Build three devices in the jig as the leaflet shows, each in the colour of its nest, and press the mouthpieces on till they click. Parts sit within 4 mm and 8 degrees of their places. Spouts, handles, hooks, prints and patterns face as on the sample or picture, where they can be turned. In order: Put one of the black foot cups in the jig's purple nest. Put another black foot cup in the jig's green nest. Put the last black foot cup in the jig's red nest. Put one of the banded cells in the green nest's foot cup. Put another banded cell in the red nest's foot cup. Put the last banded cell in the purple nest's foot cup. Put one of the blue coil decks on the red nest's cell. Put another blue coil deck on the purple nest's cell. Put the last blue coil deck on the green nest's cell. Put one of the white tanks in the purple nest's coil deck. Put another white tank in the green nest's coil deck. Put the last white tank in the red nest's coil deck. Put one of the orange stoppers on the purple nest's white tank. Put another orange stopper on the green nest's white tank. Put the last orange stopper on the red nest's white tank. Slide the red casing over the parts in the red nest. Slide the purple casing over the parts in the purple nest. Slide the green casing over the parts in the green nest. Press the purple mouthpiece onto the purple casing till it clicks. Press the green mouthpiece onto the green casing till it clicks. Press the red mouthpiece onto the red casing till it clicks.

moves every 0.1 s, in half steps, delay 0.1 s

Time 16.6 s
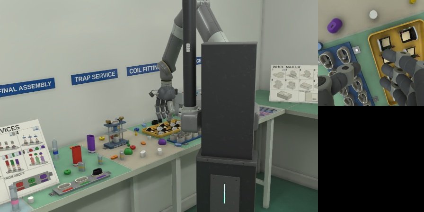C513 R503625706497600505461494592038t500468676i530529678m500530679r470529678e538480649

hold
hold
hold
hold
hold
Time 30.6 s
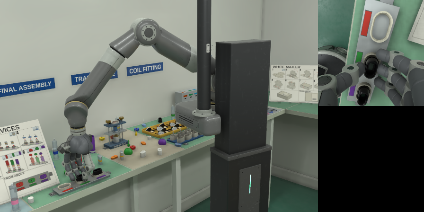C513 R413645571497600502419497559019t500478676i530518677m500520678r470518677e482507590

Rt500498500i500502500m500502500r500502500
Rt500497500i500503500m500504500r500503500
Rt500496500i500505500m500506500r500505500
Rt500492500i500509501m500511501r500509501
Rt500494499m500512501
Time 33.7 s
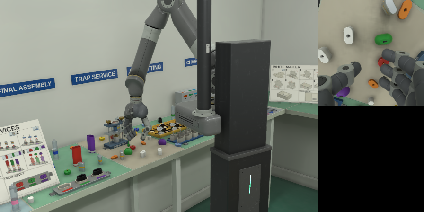C513 R468633658497600507406495534036t500469676i530528678m500528678r470528678e511476636

R540500598503494499500
R537500601502494501500
R534498603502492501500
R532498602503492499500
R532500602504492500500
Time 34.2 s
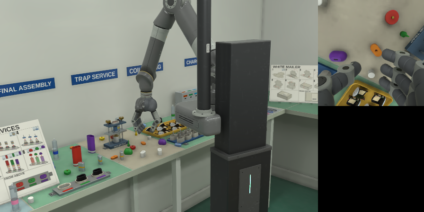C513 R478633686497600508404495527036t500469676i530528678m500528678r470528678e518478652

R527500604504492501500
R524500605502492501500
R522500607503492499500
R518500605504492501500
R516500604504492501500e516524549
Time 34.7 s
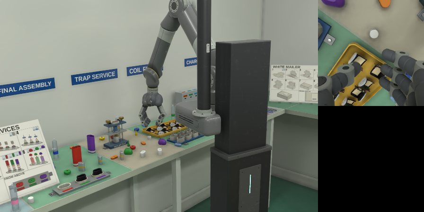C513 R484633715495599510402494519036t500469676i530528678m500528678r470528678e525483668

R517500607502492501500
R516500606502492501500
R516500606504492501500
R516500604504492501500
R516502604502492501500
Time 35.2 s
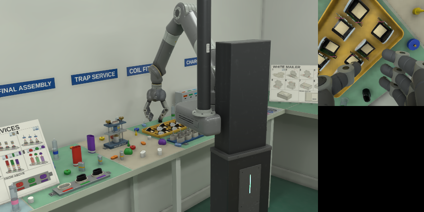C513 R488633742494599511401493512036t500469676i530528678m500528678r470528678e529490679

R516506606502492501500
R517508607504492501500
R516510604504492501500
R515514596504492501500
R511524573
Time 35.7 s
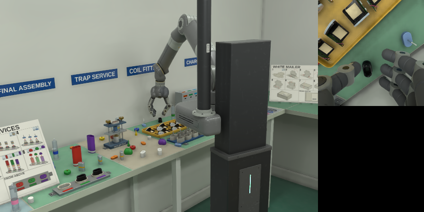C513 R493636773493599512400492503036t500469676i530528678m500528678r470528678e535506697

R507532545504496501500
R503522520
hold
R498498499
hold
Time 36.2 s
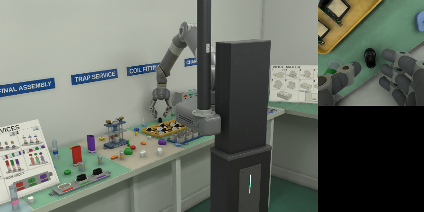C513 R494640779492599513400492501036t500469676i530528678m500528678r470528678e536512700

hold
hold
R500516500
R498532499
R497536501
R499528502
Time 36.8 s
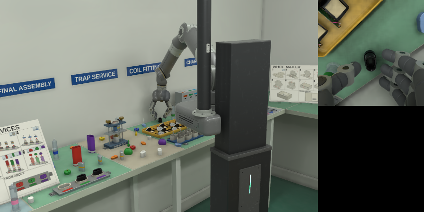C513 R493645779492599513400492501036t500469676i530528678m500528678r470528678e535516702

R501516498
hold
hold
hold
Rt500506500i500495500m500495500r500495500
hold
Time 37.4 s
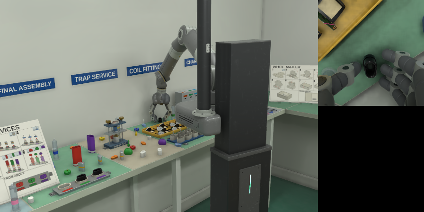C513 R493648779492599513400492501036t500469676i530528678m500528678r470528678e535517702

Rt500506500i500495500m500495500r500495500
Rt500506500i500494500m500495500r500494500
Rm500495500
Rt500504499i500498500m500499500r500498500
Rt500506498i500497499m500497499r500497499
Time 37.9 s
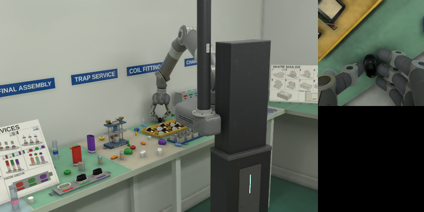C513 R493648779492599513400492501021t500477676i530521678m500521678r470521678e535517702

Rt500506498
R500490500t500506498i500497499m500496499r500497499
R500470500m500495499
R499450487500504500500
R494436466498508499500
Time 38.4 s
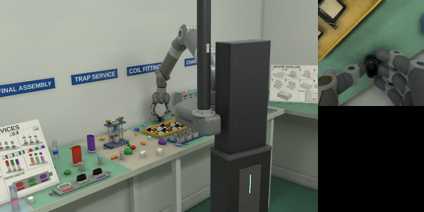C513 R493644779492599513400492502019t500480675i530517677m500522678r470517677e535512700

R487438437498508499500t500503499m500494498
R482452416500510500500
R481466403500510500500
R479476398499510497500
R477484395498512499500
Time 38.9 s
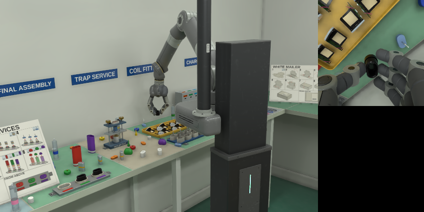C513 R489630758493599514401491511018t500480675i530517677m500522678r470517677e532494685

R477490395498512499500t500502499
R480494394498510499500
R479496396498510499500
R479498396498510499500t500504499
R477500395498510499500t500505499
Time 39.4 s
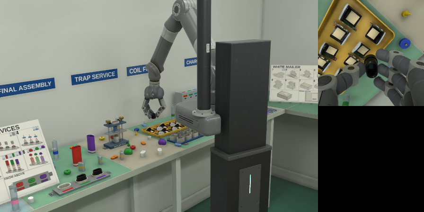C513 R483628730495599515403492521019t500479675i530517677m500521678r470517677e526483669

R480500394498510499500
R478500393500510500500
R477500395500512500500t500504499m500495499
R475500397498512499500t500502499m500496499
R473500396498510499500i500501500r500501500
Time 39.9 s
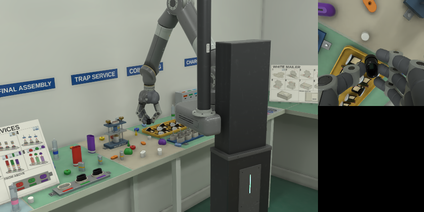C513 R477628700496599515405491531018t500480676i530517677m500522678r470517677e519477652

R472500398499510497500t500501500m500496499
R470500397499510497500
R466500397500510500500m500495498
R464500401500510500500t500503499
R460500402498510499500t500503499m500496499
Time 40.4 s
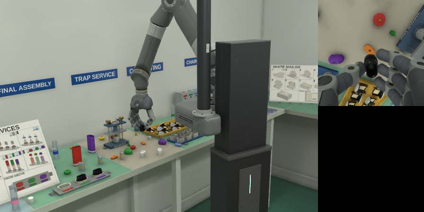C513 R470628675498599515409492540019t500479676i530518677m500521678r470518677e515475638

R458500401498510499500
R457500403500510500500
R455500404499510502500
R452500405499512502500
R449500408498512499500
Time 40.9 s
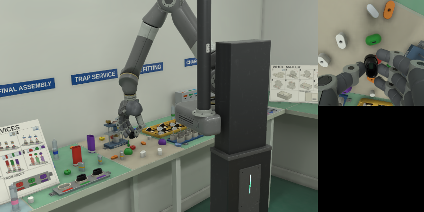C513 R458628648499599515413492549019t500479676i530518677m500521678r470518677e509476623

R445500407498510499500
R445500409500510500500
R444500411499510502500e475522448
R442500410499510502500e474526450
R439500411500510500500
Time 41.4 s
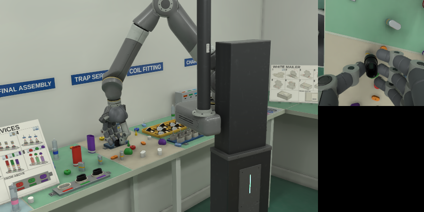C513 R442628620501599515419492558019t500479676i530518677m500521678r470518677e501482607

R439500413498510499500
R438500415499510502500
R438500415499510502500
R439500413499510502500
R439502413499510502500
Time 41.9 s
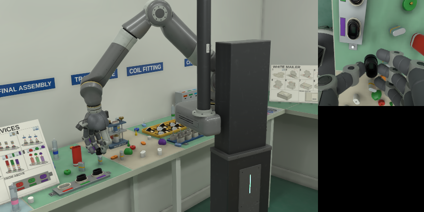C513 R425628596503599515426492566019t500479676i530518677m500521678r470518677e492492596

R439504413499510502500
R439508413499510502500
R441512414500510500500
R442518416500510500500
R442526421497510501500
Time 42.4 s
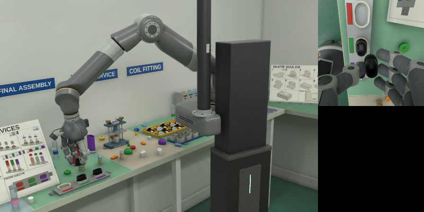C513 R408630572505599515433492573019t500479676i530518677m500521678r470518677e483510584

R454534436497508501500
R469542458499506502500
R484536479499504502500
R496518494
hold
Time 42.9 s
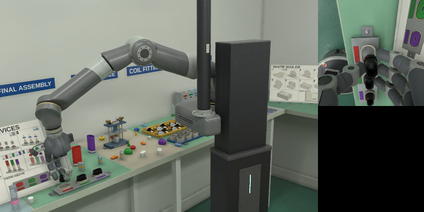C513 R399639559506599515437492577019t500479676i530518677m500521678r470518677e477524579

hold
R500500500499500502500
R500500500
hold
R500500496500502500500
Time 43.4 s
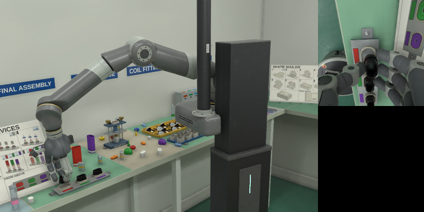C513 R399640559505599514438492578019t500479676i530518677m500521678r470518677e477524579

R499504491502506501500
R500510489502506501500
R500512494
R500512500
R499512502
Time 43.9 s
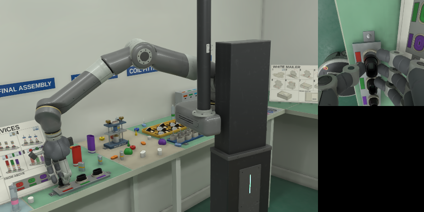C513 R399642557505599515440491580019t500479676i530518677m500521678r470518677e477527577

R499514502
R500514500
R500510500
R500506500
hold
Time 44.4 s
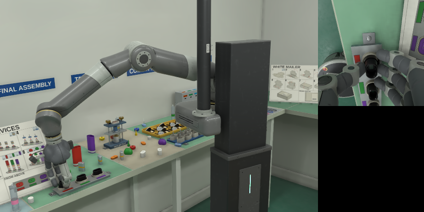C513 R399645557505599515440491580019t500479676i530518677m500521678r470518677e476529577

hold
hold
R503502503
R504502506
hold
